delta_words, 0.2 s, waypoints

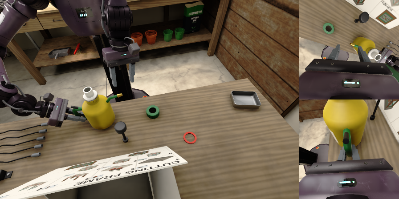R -326 551 380, 78 61 12, 15 0 -99, 16. L -122 385 421, -10 97 -22, -86 -19 -48, 56. Base. Camera 1375, -5 76 64, 100 6 0

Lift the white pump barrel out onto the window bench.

R right 0 tipaway 0 close 16 L left 38 up 16 away 2 tipnear 7 cw 17 tipright 2 B500500500
